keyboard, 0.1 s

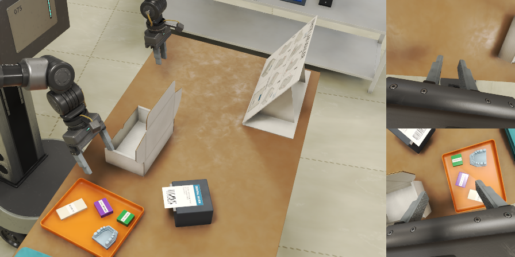R -190 1054 894, 38 90 -21, -49 1 -87, 93. L -36 1096 1425, 15 98 -8, -44 0 -90, 30. Base. Camera 2067, 5 71 70, 100 -7 0

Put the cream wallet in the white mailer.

R> a8 r13 s20 e1 j1 z17
